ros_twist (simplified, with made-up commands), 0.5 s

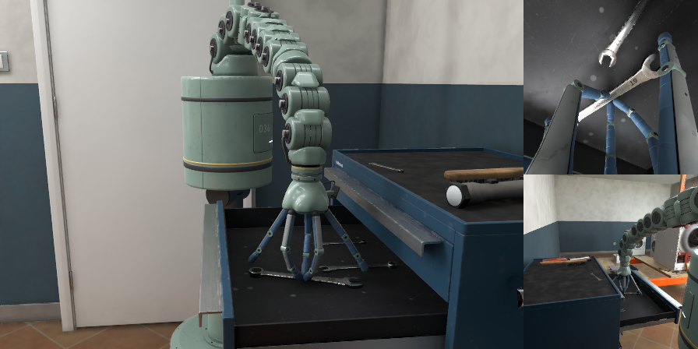R 463 -442 14, 2 -5 -100, 28 -96 5, 10, tips 0 -13 189, 121 -39 180, 6 8 190, -6 8 190, -119 -39 182. Camera 792 -1234 400, -46 86 -20, 88 47 0

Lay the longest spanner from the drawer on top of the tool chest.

twist: {linear: {x: -0.001, y: -0.001, z: 0.045}, angular: {x: 0.00, y: 0.00, z: 0.00}}
gripper: {position: 0.039}
thumb: {thumb_x: 0.000, thumb_y: 0.004, thumb_z: -0.004}
index: {index_x: -0.004, index_y: 0.001, index_z: 0.001}
middle: {middle_x: -0.002, middle_y: -0.002, middle_z: -0.002}
ring: {ring_x: 0.002, ring_y: -0.002, ring_z: -0.002}
little: {little_x: 0.002, little_y: 0.001, little_z: 0.004}
